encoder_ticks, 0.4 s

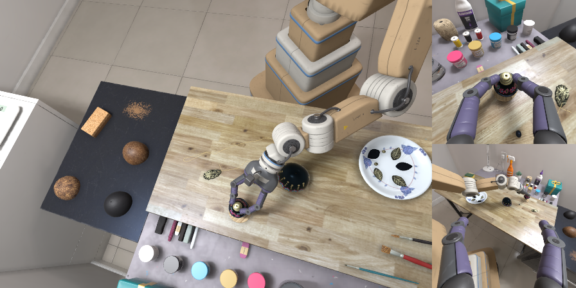R joints 96 17 -55 134 -72 -14 -138, 297 68 361, 24 82 -52, 96 -27 2, 126, tips 0 -74 146, 0 74 147. L joints 33 33 -15 76 -18 -50 141, 628 467 77, 76 23 -61, 29 -96 0, 21, tips 0 23 149, 0 -15 149. Torso joints 441. Camera 619 589 839, -2 -38 -92, -87 47 -17
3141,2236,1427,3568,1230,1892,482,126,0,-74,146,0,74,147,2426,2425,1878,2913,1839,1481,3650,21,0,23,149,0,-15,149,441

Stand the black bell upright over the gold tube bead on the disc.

3141,2237,1427,3568,1231,1892,482,126,0,-74,146,0,74,147,2433,2424,1872,2891,1848,1497,3640,7,0,16,147,0,-4,145,441
